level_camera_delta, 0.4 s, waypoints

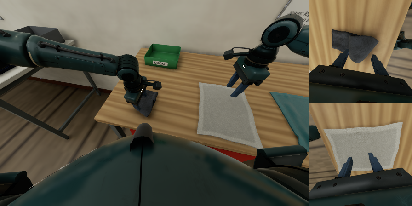R 325 304 309, 0 100 1, 13 -1 99, 48. L -62 382 309, 7 98 20, -34 21 -91, 68. Base. Head -5 52. Camera 1276, 0 79 61, 100 0 0

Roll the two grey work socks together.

R500500501500500500500 L495535495501509500500 B500500500
